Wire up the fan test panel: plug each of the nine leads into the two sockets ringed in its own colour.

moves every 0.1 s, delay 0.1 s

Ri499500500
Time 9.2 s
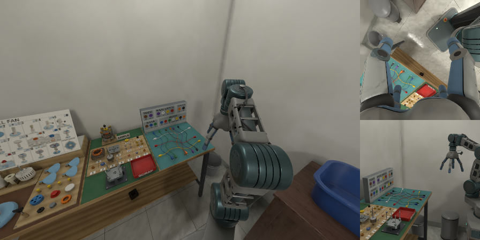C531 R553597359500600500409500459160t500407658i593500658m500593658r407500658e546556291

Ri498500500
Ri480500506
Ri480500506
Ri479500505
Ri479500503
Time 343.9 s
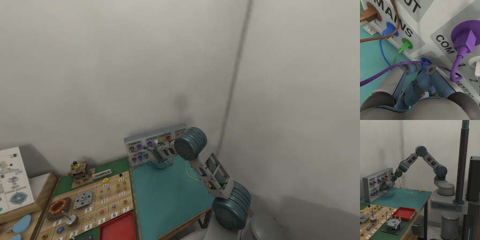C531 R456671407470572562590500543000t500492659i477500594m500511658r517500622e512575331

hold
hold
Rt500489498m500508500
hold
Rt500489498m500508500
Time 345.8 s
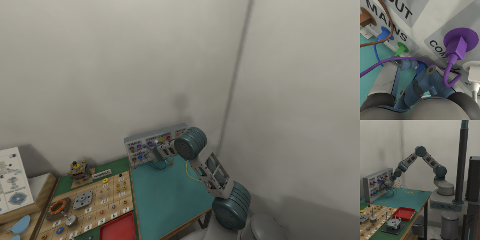C531 R456669408470571564590500543021t500477658i477500594m500517658r517500622e513574330

R516486469
R520486463
R523489460500499499500
R516494473
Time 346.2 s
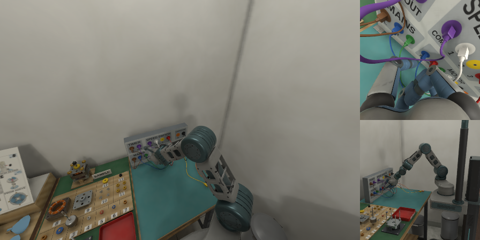C531 R462664397469571564590500543021t500478658i477500594m500517658r517500622e520568322

hold
R500501500499500500500
hold
hold
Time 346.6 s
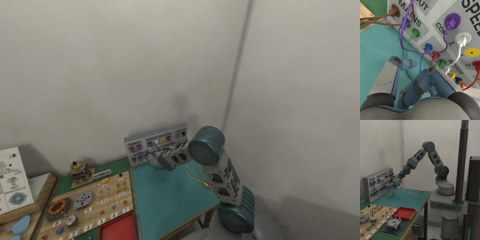C531 R466662390469571564590500544021t500478658i477500594m500517658r517500622e524565317

hold
R505499491
R512496481500499500500
R522493469499497499500
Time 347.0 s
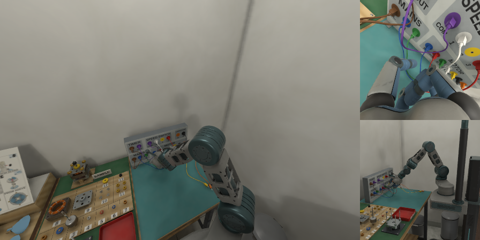C531 R467662388469571563590500544021t500478658i477500594m500517658r517500622e525564316

R529491463497496498500
R532486465494496497500
R531480473492496496500
R529478484489495494500
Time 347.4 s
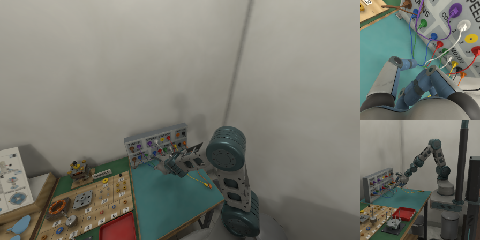C531 R477658375468574559588500548021t500478658i477500594m500517658r517500622e538558307

R527481493487493492500
R523487499487488491500
R521495502489482492500
R518501503492476494500
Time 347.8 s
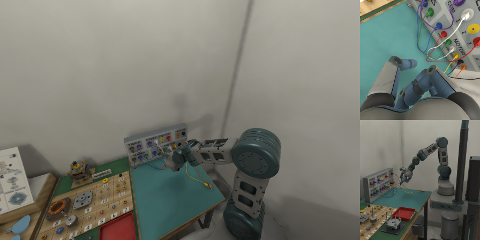C531 R489651370470585543582500557021t500478658i477500594m500517658r517500622e551556301

R515505503495472495500
R513506503497470497500
R513506503498470499500
R513505503499469500500
